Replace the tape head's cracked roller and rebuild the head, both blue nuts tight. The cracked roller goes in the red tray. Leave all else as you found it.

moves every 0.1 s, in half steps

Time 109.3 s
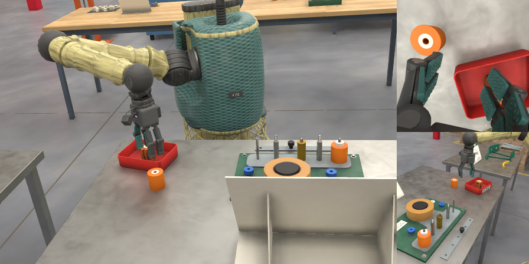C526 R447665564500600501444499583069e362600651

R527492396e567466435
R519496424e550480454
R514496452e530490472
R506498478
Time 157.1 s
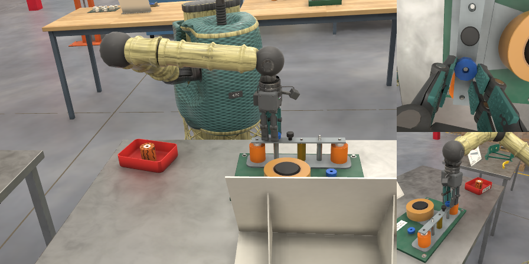C526 R542662568501600500453501412030e427596604

R506500512500606502500e514460516
R508500510500606502500e518458518
R508500508500606502500e522458518
R510498506500606502500e524458518
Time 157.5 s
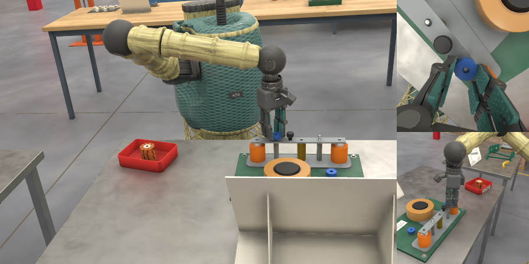C526 R544662570501600500404501470030e430588608

R510498504500606502500e528456520
R510498502500604502500e530456520
R508498500500574502500e524468516
R502498500500540502500e516480510
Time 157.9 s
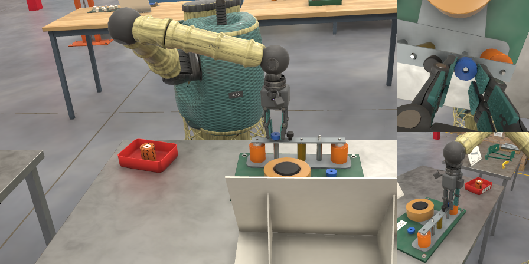C526 R546662570501600500405501532030e435580611

R500498500500518502500
hold
hold
R494498502500470502510
